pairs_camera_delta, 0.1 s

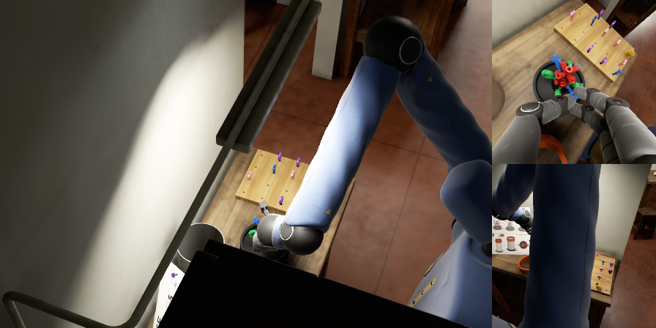R 80 191 1880, 7 17 98, 95 -32 -1, 0, tips 0 -8 174, 15 8 178, -15 1 175. Camera 1655, 2 -63 -78

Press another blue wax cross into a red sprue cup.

position x=+0 y=+0 z=+0 rotation rx=-0.1 ry=-0.1 rz=+0.0 grip=+1 thumb thumb_x=+0 thumb_y=+19 thumb_z=-10 index index_x=+0 index_y=-26 index_z=-14 middle middle_x=+0 middle_y=-13 middle_z=-7
